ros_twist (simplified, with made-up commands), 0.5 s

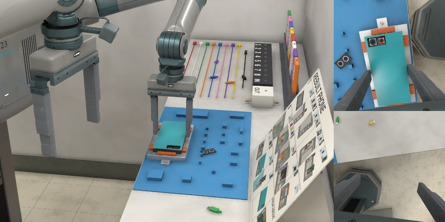R 523 -323 314, 0 0 -100, 0 -100 0, 128. L 469 212 42, -1 0 -100, -96 -27 1, 83. Base. Camera 1047 -1011 768, -39 81 -44, 90 43 -1

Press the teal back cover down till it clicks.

right_twist: {linear: {x: 0.000, y: 0.000, z: 0.000}, angular: {x: 0.00, y: 0.00, z: 0.00}}
right_gripper: {position: 0.128}
left_twist: {linear: {x: 0.000, y: -0.001, z: 0.007}, angular: {x: 0.00, y: 0.00, z: 0.00}}
left_gripper: {position: 0.026}
cmd_vel: {linear: {x: 0.000, y: 0.000}, angular: {z: 0.000}}
